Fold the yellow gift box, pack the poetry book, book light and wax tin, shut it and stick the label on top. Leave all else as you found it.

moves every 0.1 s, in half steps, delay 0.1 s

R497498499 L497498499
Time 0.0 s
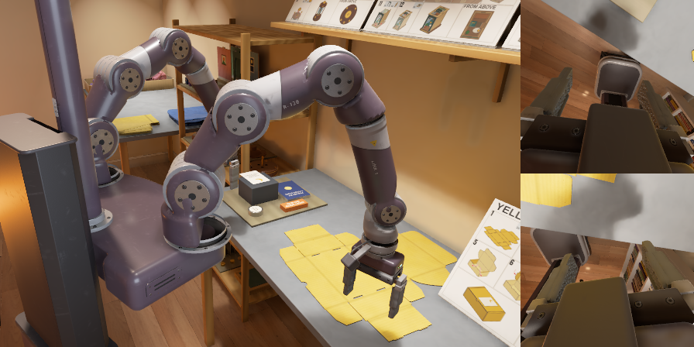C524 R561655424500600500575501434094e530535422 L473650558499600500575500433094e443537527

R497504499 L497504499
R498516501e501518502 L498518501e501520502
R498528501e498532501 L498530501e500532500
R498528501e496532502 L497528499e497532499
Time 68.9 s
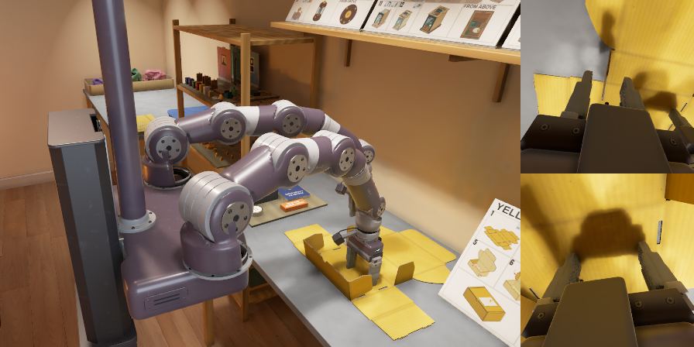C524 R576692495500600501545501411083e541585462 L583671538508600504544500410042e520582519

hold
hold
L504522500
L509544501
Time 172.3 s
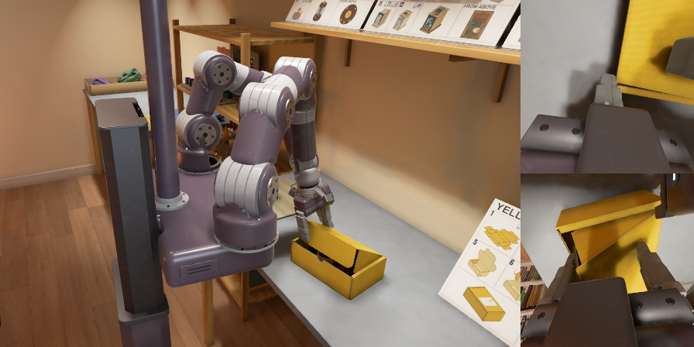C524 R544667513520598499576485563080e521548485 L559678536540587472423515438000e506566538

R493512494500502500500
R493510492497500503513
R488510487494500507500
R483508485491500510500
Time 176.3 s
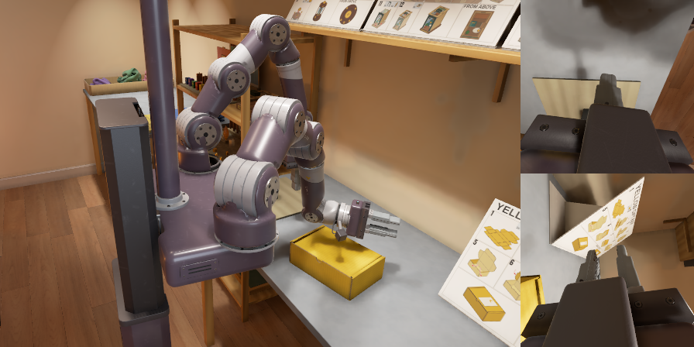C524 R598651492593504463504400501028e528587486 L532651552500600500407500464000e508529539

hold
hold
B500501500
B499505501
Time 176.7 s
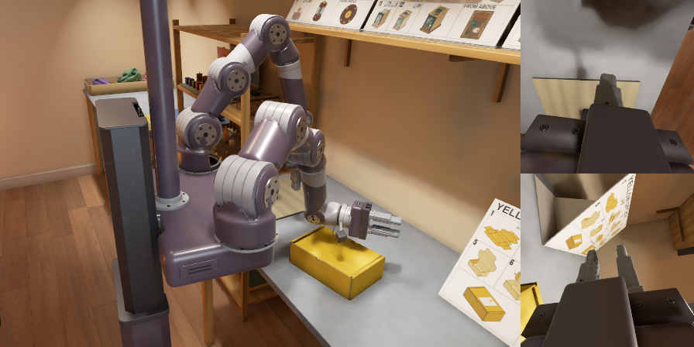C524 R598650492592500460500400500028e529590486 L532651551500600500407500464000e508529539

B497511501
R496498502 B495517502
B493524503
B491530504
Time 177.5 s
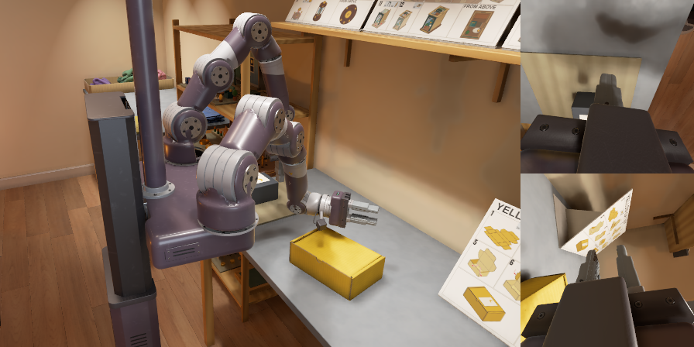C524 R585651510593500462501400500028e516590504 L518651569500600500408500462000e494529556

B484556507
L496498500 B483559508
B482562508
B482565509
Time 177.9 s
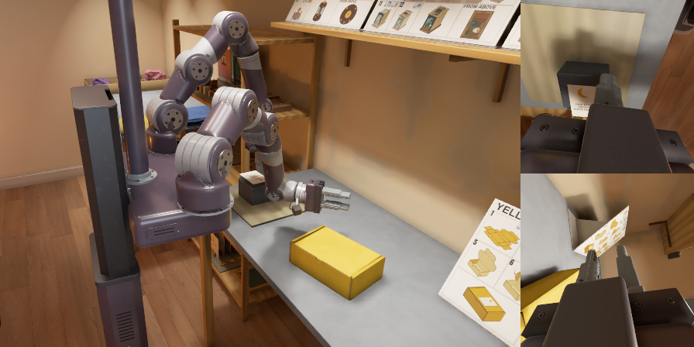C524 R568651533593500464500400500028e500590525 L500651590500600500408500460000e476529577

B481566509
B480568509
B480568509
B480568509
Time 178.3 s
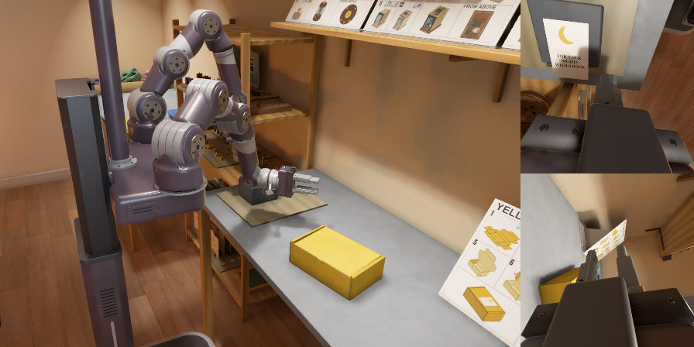C524 R548651560594500467501400500028e479590550 L478651615500600500410500457000e454529601

B481568509
B481567509
B481565509
B482563508
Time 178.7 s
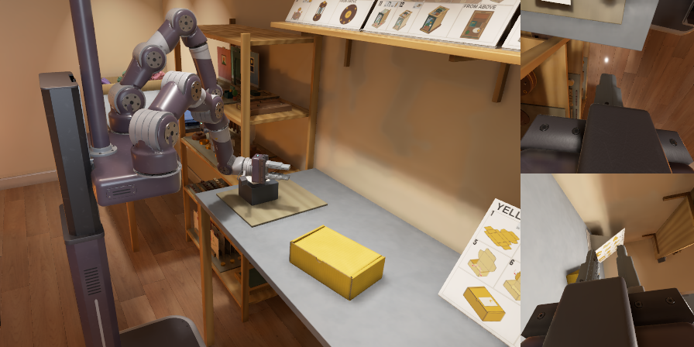C524 R526651587595500469500400501028e458590575 L455651640500600500411500455000e432529626

B483561508
B484557508
B485552507
B486548506
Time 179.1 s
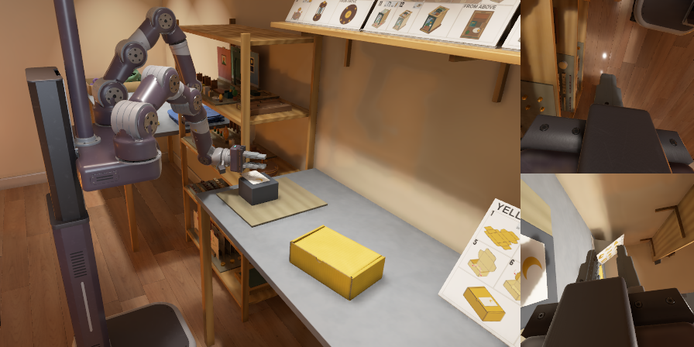C524 R506651611596500472500400501028e438590597 L433651662500600500412500453000e410529647

B488543506
B489538505
B491532504
B493526503
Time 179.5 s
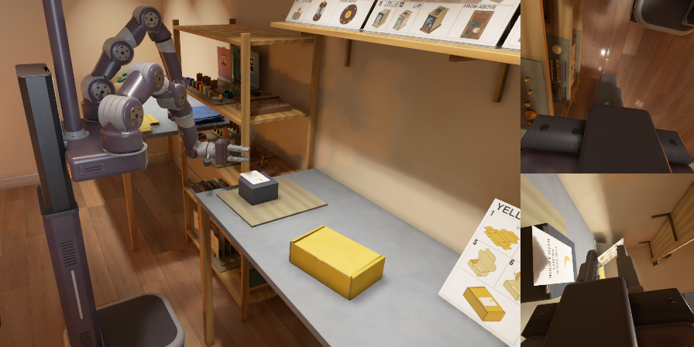C524 R491651628596500473500400501028e423590613 L417651678500600500413500451000e395529662

B494520503
B496514502
B498507501
hold
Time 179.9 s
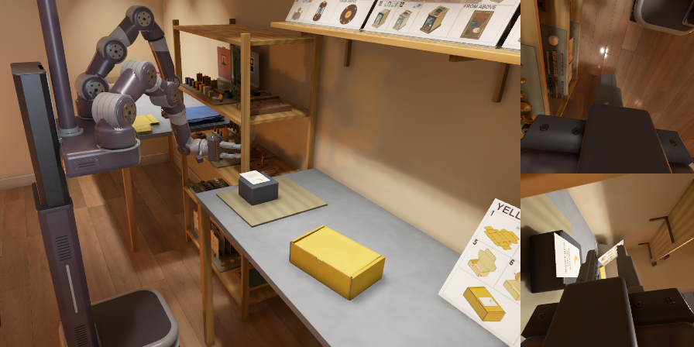C524 R483651636597500474500400501028e416590620 L410651685500600500413500450000e387529669

hold
hold
hold
hold
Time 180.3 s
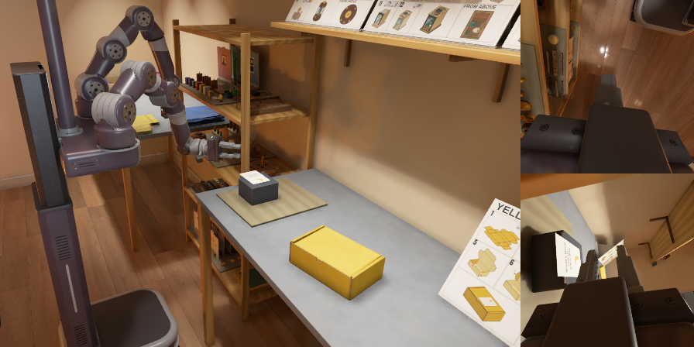C524 R483651636597500474501400500028e416590620 L410651685500600500413500450000e387529669

R492526497
R487552495
R485562495
R487562495
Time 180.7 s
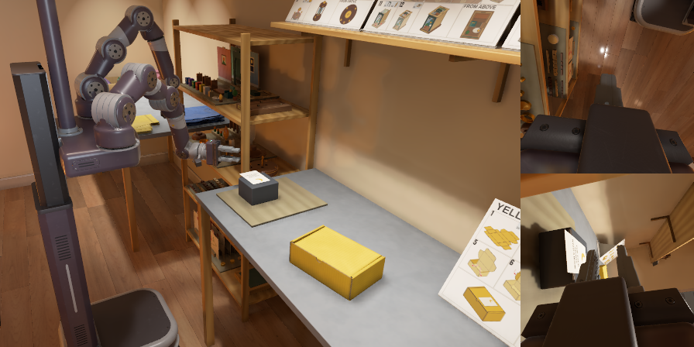C524 R482656636597500474500400501028e415595621 L409651685500600500413500450000e387529669

R498562494502498499500
R510558494
R528536489
R543514484
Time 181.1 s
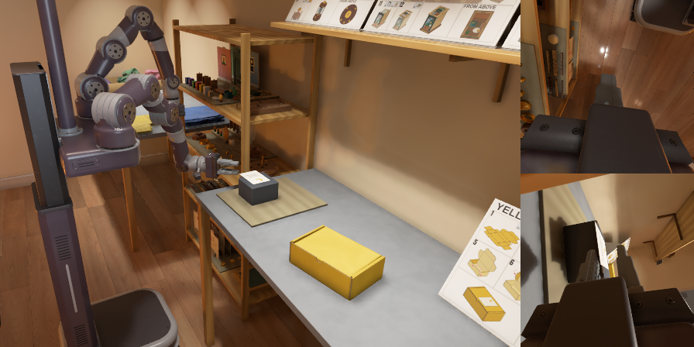C524 R481670635597499474499400500028e415609620 L409651685500600500413500450000e387529669

R544502486
R534500488
R519498492500500500500
hold
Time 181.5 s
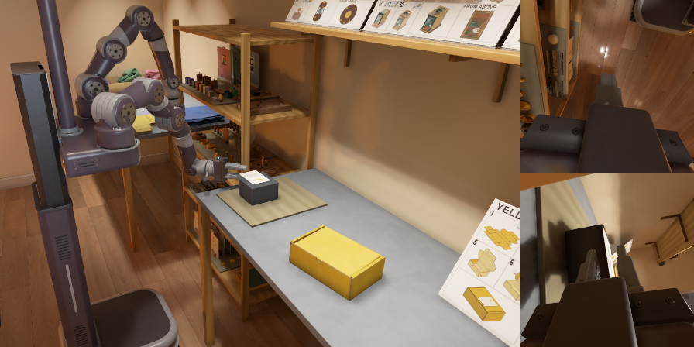C524 R490672632597500475500400500028e420612618 L410651685500600500413500450000e387529669

hold
R499498498500500500472
hold
hold
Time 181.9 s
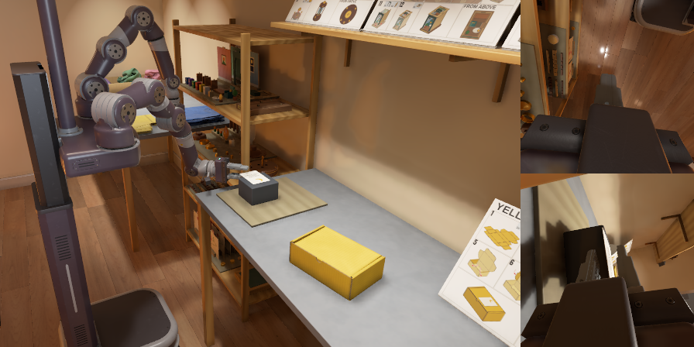C524 R491672632597500474500400500024e421612618 L409651685500600500413500450000e387529669

R499498498
hold
hold
R499486498
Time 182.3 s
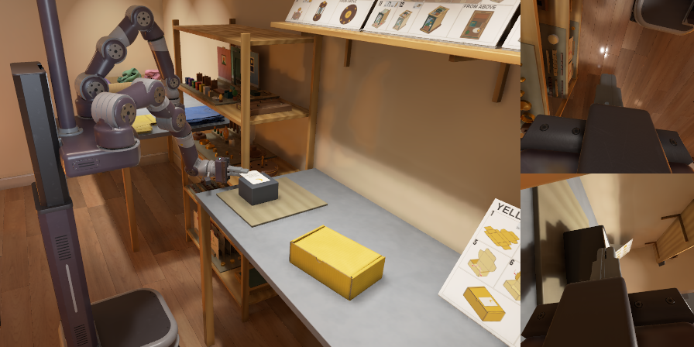C524 R491672632597500474500400500000e421612618 L409651685500600500413500450000e387529669

R499474498
R501468497
R500462496
R498452494
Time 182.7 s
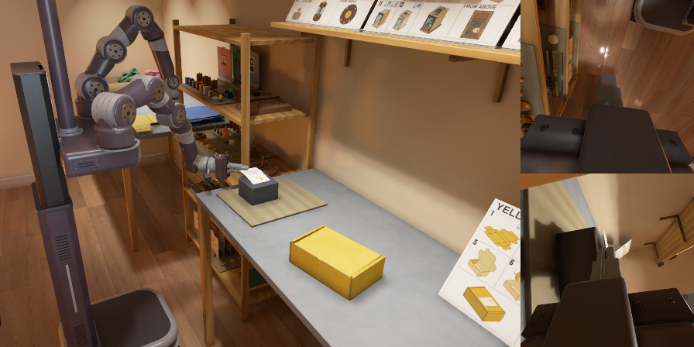C524 R491668632597500474500400500000e421607618 L409651685500600500413500450000e387529669

R493446494
R482438494
R475438493
R482460492
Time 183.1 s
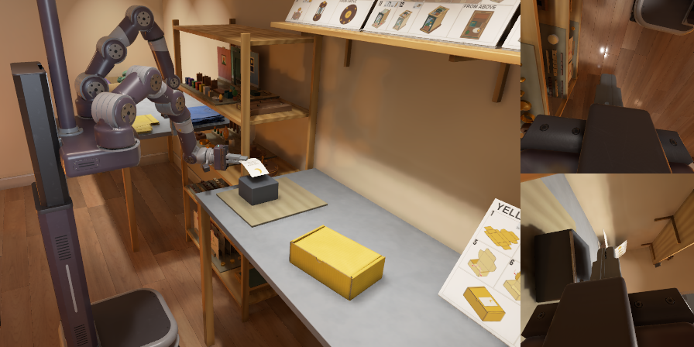C524 R490657631597500475500400500000e421595619 L410651685500600500413500450000e387529669

hold
R499496498
hold
hold
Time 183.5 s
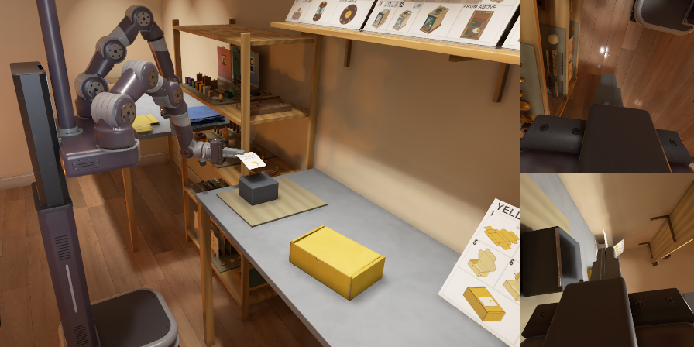C524 R487652631597500474500400500000e419590619 L409651685500600500413500450000e387529669

B501496498
B504489495
B506482491
B508474487
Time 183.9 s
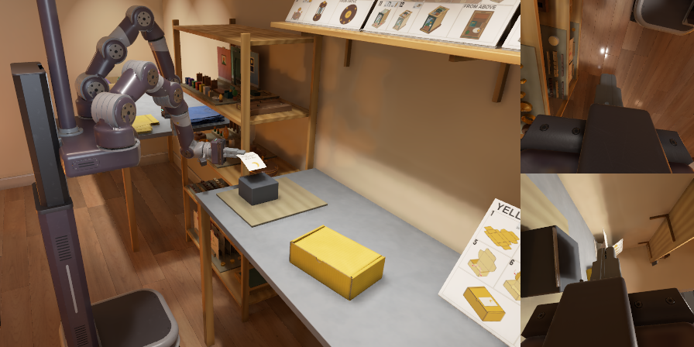C524 R489651629596499474499400501000e421590617 L411651684500600500413500451000e389529667

B511467484
B513461481
B515455478
B516449475
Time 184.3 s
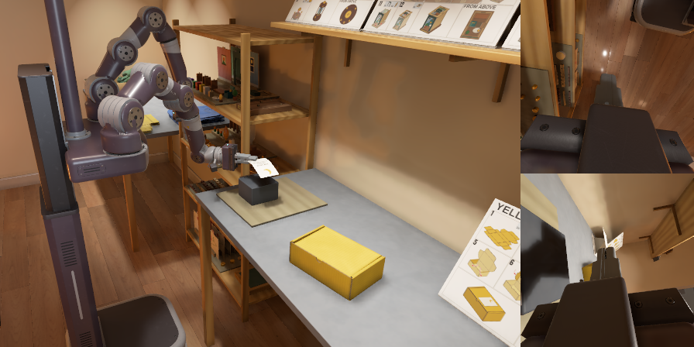C524 R502652612595500469500400500000e433590603 L427651670500600500411500455000e404529656

B518444473
B519440471
B519437469
B520435468
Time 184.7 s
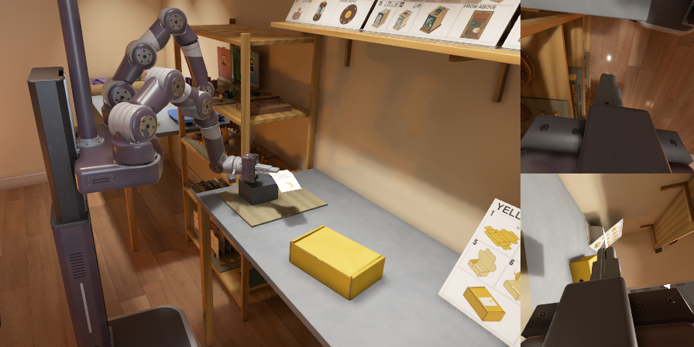C524 R522652582592500461500400500000e453590580 L452651647500600500407500463000e427529634

B521434468
B521433468
B520434468
B520436468
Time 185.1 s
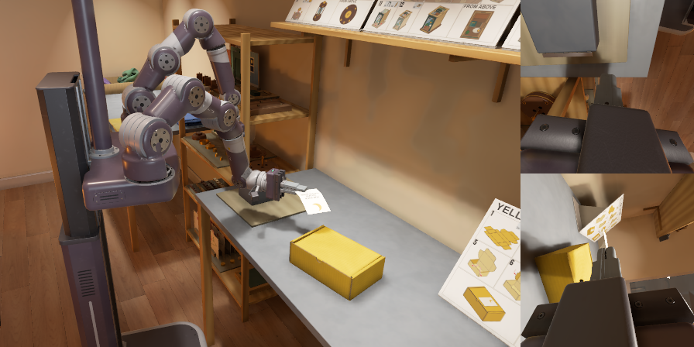C524 R542652545588500452500400500000e473590549 L479651616500600500404500472000e453529605

B520438470
B519441471
B517445473
B516449476
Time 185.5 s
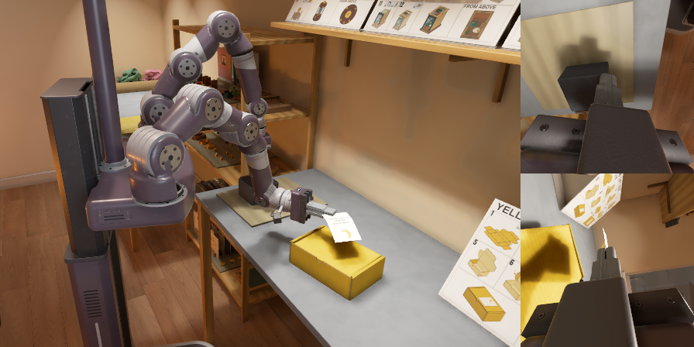C524 R558652507583500444500400500000e490590518 L502651584500600500402500481000e475529576

B514455478
B512462481
B510468484
B508475488
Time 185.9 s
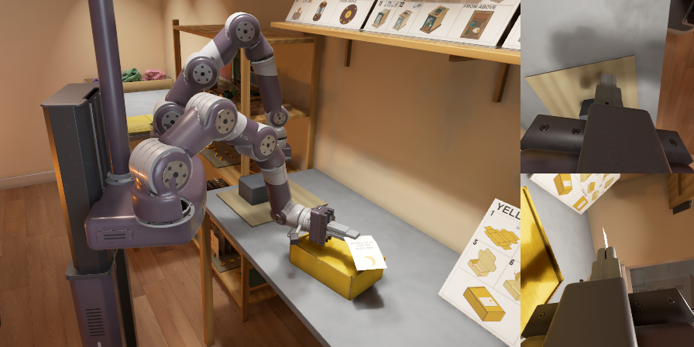C524 R567652478579500439500400500000e500590494 L517651559500600501401500488000e489529553

B506482491
B504490495
hold
hold
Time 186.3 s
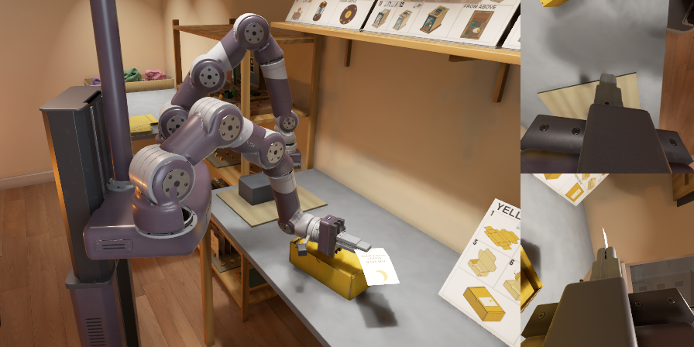C524 R571652466577500436500400500000e503590484 L522651548500600501400500491000e495529544

hold
hold
hold
R492500507500478500500
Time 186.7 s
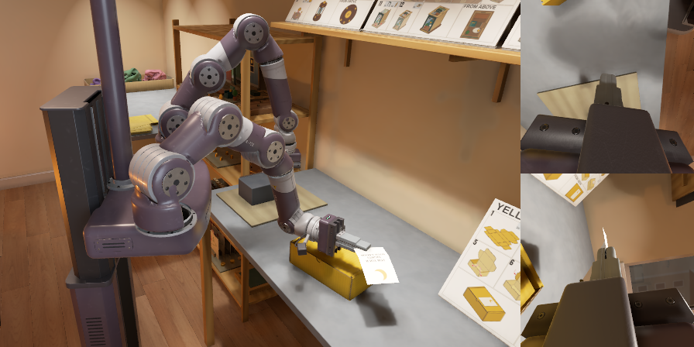C524 R570652467577499436500400501000e503590484 L522651549500600500400500491000e495529544

R484502519500456500500
R478502524501448502500
R479502524499448503500
R481502523498448501500
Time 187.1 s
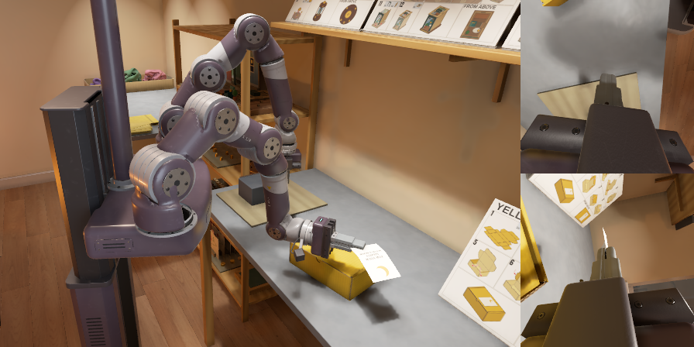C524 R568652471591500459500400500000e501586482 L522651549500600500400500491000e495529544

R481504523500448500500
R482504525501448502500
R481502523500448500500
R479502524500446500500
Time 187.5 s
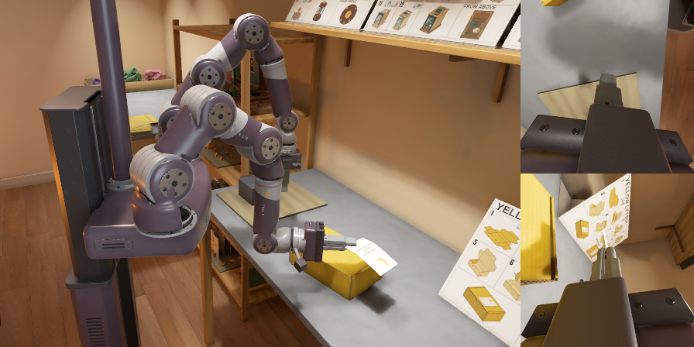C524 R564653476600501496501400501000e501584475 L522651549500600500400500491000e495529544

R479502524500446500500
R480502521500446500500
R480500521500446500500 L502498495500498500500
R481502523500446500500 L524500479498486496500
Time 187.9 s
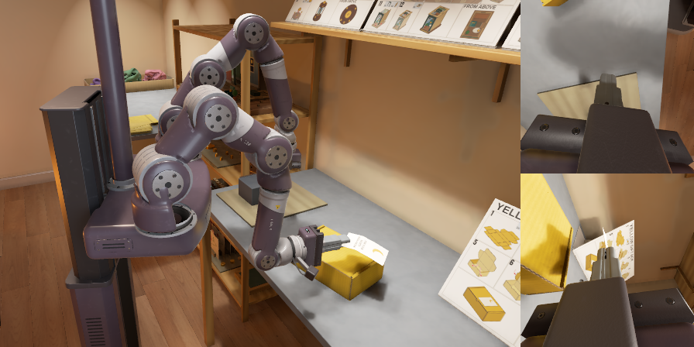C524 R560654482594502535501400502000e507584461 L522651549500600500400500491000e495529544

R483506522500446500500 L548504463497474493500
R483508522497446499500 L559504454497470493500
R482508520497446499500 L560504452495468493500
R482508520498446501500 L558504452494468492500
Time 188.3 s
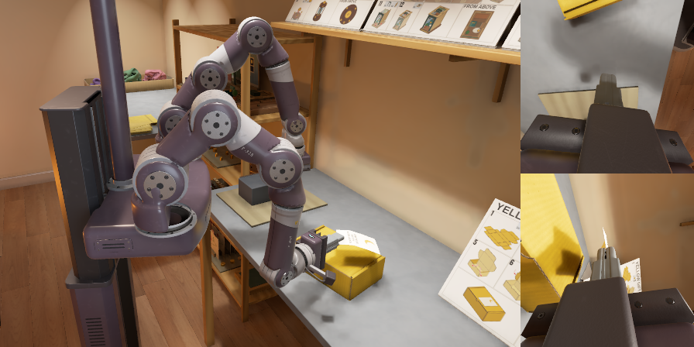C524 R557655488573502569501400502000e512585446 L531652542504600499403503475000e498531540

R482508520498446501500 L559504454494468492500
R483510522498446501500 L559504454494468492500
R485510521498446501500 L559504454494468492500
R487510521498448501500 L561504453496468491500
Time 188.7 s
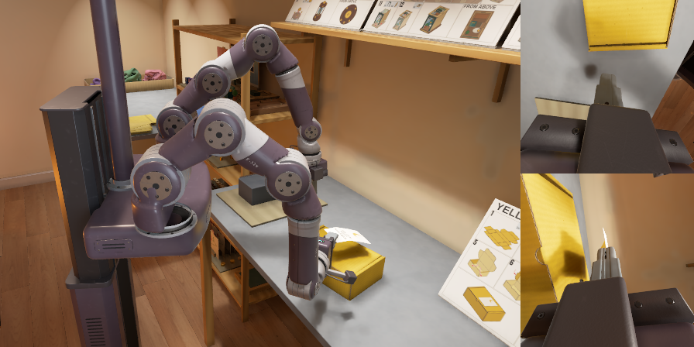C524 R553657493540503592501400503000e516588439 L544653531509600497413507452000e503536534

R486510519498452501500 L558502457496470491500
R489504511497470499500 L534500473496482495500
hold
R498498501500498500500 L497498499
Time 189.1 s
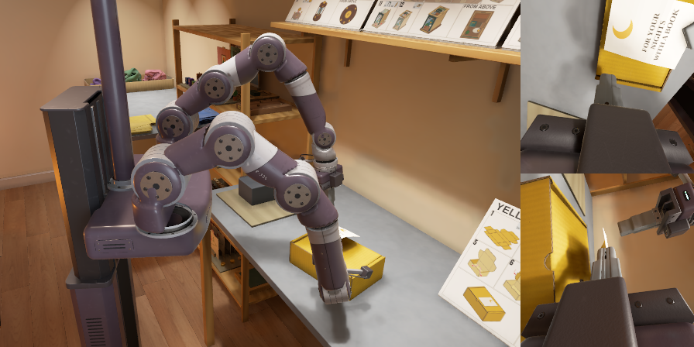C524 R551659497508503600500400503000e520593438 L555654523514599498424509435000e507540528

L496498500499500498500
hold
hold
hold
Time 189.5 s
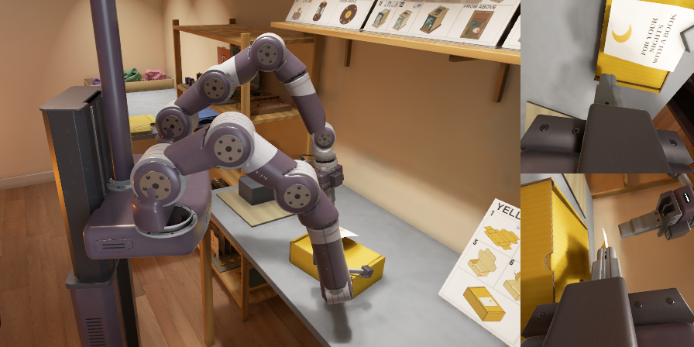C524 R551659497507503600501400503000e520594438 L555654523515599497425509435000e506540528

hold
L497498503
hold
hold
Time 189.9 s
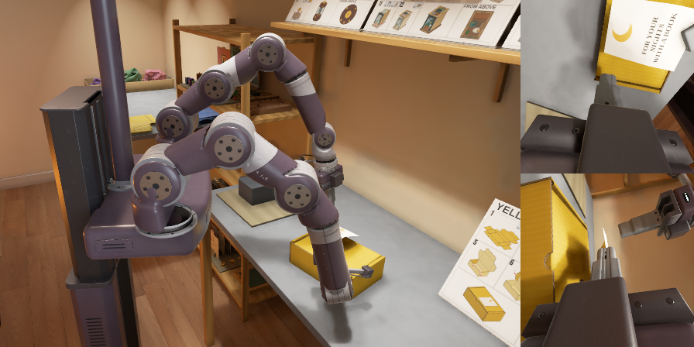C524 R551659497508503600501400503000e520594438 L555654523515599497425509435000e506540529

hold
R503518490497500499500 L522512469501500508500
R506536482496500500500 L542526439502500516500
R507538484 L546538434503500512500
R501530491 L537548442501500502500
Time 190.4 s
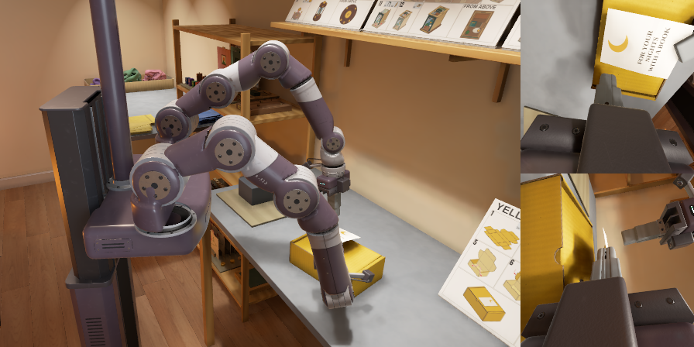C524 R552663495507505600500400505000e520597437 L560657517508600498424505435000e511546524

R495520498 L522550463498500490500
R494514502 L510548483497500482500
L503542497497500486500
R498500501 L500536500
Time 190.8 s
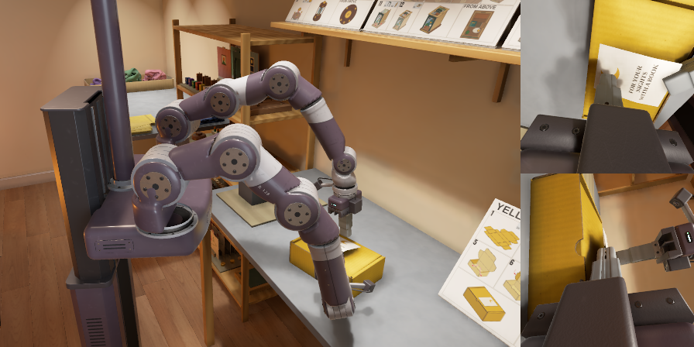C524 R552669494507505600500400505000e520603436 L566668508512599498424508435000e515557519

L501528502
L498522501
L498510501
L498510501499500498500
